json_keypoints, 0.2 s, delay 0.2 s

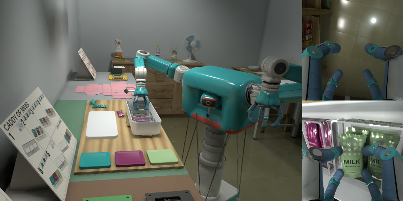R 408 -244 843, 20 38 -90, -92 -24 -31, 47, tips 0 -30 123, 31 0 123, 0 30 123, -31 0 123. L 334 443 990, 0 0 -100, -85 -52 0, 57, tips 0 35 123, 35 0 123, 0 -35 123, -35 0 123. Base. Camera 1209 865 1323, -59 -75 -30, -80 60 5
{"right": {"points": [383.5, -289.3, 951.4, 438.7, -235.5, 853.5, 377.2, -251.7, 832.8], "thumb": [0.0, -29.9, 123.2], "index": [30.7, 0.0, 122.7], "middle": [0.0, 30.4, 122.5], "ring": [-31.1, 0.0, 122.9]}, "left": {"points": [335.0, 443.5, 1109.5, 301.8, 423.4, 989.7, 367.1, 463.4, 989.4], "thumb": [0.0, 34.9, 123.1], "index": [35.0, 0.0, 123.0], "middle": [0.0, -35.1, 122.9], "ring": [-35.3, 0.0, 123.4]}, "base": [0.0, 0.0, 0.000]}

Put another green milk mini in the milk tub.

{"right": {"points": [383.4, -289.4, 949.7, 441.7, -234.8, 852.8, 373.8, -252.6, 830.1], "thumb": [0.0, -32.8, 123.1], "index": [34.5, 0.0, 122.6], "middle": [0.0, 34.2, 122.4], "ring": [-35.1, 0.0, 123.0]}, "left": {"points": [335.4, 443.3, 1109.5, 302.3, 423.2, 989.7, 367.5, 463.2, 989.4], "thumb": [0.0, 34.4, 123.1], "index": [35.1, 0.0, 123.0], "middle": [0.0, -35.5, 123.7], "ring": [-34.9, 0.0, 123.3]}}
